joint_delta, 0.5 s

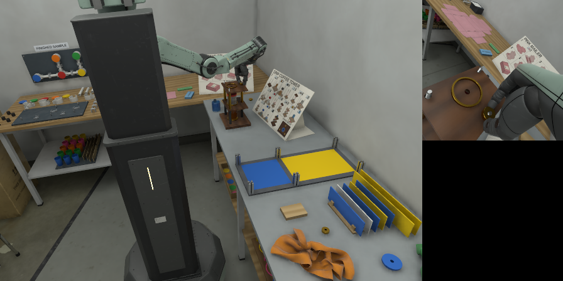R joints 65 52 48 37 -95 -79, 484 -561 259, 0 0 -100, 94 34 0, 10, tips 15 35 149, 22 75 150, 8 54 84, -13 51 75. Torso joints 726. Base. Camera -1051 -116 885, 83 -13 -54, -19 -98 -7

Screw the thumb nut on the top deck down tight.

R500499502500500502503t490500500i513501500m500500499r500500499 B500500500
